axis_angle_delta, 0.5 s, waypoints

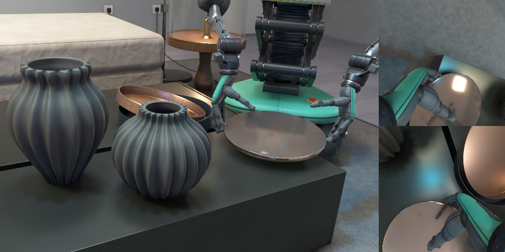R 652 -114 354, 23 65 -72, -2 -74 -68, 96, tips 15 -15 122, 22 103 125, 4 124 121, -13 106 122, -28 104 102. L 628 143 369, 41 -80 -44, -16 -54 82, 96, tips 15 12 123, 21 -106 124, 4 -106 125, -12 -107 121, -28 -104 102. Camera 1879 27 810, -90 -21 -37, -25 97 5

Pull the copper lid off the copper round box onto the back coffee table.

right position: 0.2 1.9 -3.2; rotation: 0.89 0.20 0.40 1.4; thumb: 0.0 0.0 0.1; index: -0.2 -0.9 0.3; middle: 0.0 0.0 -0.1; ring: 0.0 -0.7 0.2
left position: 0.1 -0.1 -3.0; rotation: -0.98 -0.03 0.21 2.1; gripper: 8.9; thumb: 0.0 0.0 0.0; middle: -0.1 1.4 0.3; ring: 0.1 0.3 0.1
